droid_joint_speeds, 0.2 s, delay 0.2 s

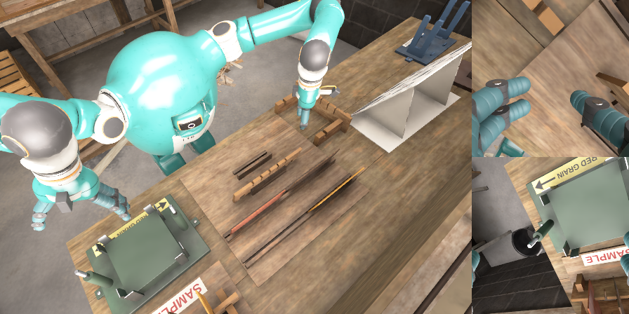R joints 34 138 12 103 -51 107 143, 349 -399 288, -11 -26 -96, 46 84 -28, 126, tips 0 -75 146, 12 74 147, -12 74 147. L joints 118 77 -70 116 -72 99 12, 437 213 128, -2 7 -100, 57 -82 -7, 36, tips 0 27 146, 12 -26 147, -12 -26 146. Torso joints 391. Base. Camera 714 -305 742, -44 36 -82, 71 70 -7

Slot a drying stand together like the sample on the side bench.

[0.00, 0.00, 0.00, 0.00, 0.00, 0.00, 0.00, 0.00, 0.000, 0.000, 0.000, 0.000, 0.000, 0.000, 0.000, 0.000, 0.000, 0.14, -0.47, -0.04, -0.24, 0.01, -0.05, 0.94, 0.71, 0.000, 0.000, 0.000, 0.000, 0.000, 0.000, 0.000, 0.000, 0.000, 0.000, 0.000, 0.000, 0.00]
